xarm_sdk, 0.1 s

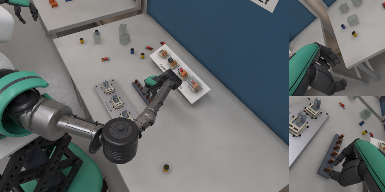R 486 -334 63, 0 0 -100, 33 94 0, 4, tips 15 33 124, 15 61 125, 6 44 74, -10 40 66, -22 39 60. L 376 412 186, 1 0 -100, -97 26 -1, 39, tips 15 -20 124, 21 -74 125, 4 -74 125, -12 -75 122, -28 -77 109. Base. Camera -35 -720 846, 49 40 -77, 65 -76 2
right.set_servo_cartesian([485.8, -333.6, 63.5, 179.9, -0.2, 160.5])
right.set_gripper_position(38)
right.move_thumb(15.2, 32.8, 124.5)
right.move_index(15.5, 60.5, 125.4)
right.move_middle(6.3, 43.7, 74.3)
right.move_ring(-9.6, 40.4, 66.1)
right.move_little(-21.7, 38.9, 59.8)
left.set_servo_cartesian([376.4, 412.1, 185.5, -179.6, 0.2, -105.0])
left.set_gripper_position(349)
left.move_thumb(15.0, -19.6, 124.4)
left.move_index(21.0, -73.9, 125.4)
left.move_middle(4.1, -74.2, 125.3)
left.move_ring(-12.4, -75.1, 121.7)
left.move_little(-27.5, -76.9, 109.1)
base.move(0.0, 0.0, 0.0)

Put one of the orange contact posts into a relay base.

right.set_servo_cartesian([485.3, -332.9, 50.1, 180.2, 0.2, 162.5])
right.set_gripper_position(34)
right.move_thumb(15.2, 32.9, 124.5)
right.move_index(15.7, 60.2, 124.8)
right.move_middle(6.3, 43.6, 74.3)
right.move_ring(-9.7, 40.4, 66.6)
right.move_little(-21.5, 38.9, 59.9)
left.set_gripper_position(351)
left.move_thumb(15.2, -19.3, 124.5)
left.move_index(20.9, -73.8, 125.5)
left.move_middle(4.1, -74.8, 125.3)
left.move_ring(-12.4, -75.5, 121.6)
left.move_little(-27.3, -77.2, 109.1)
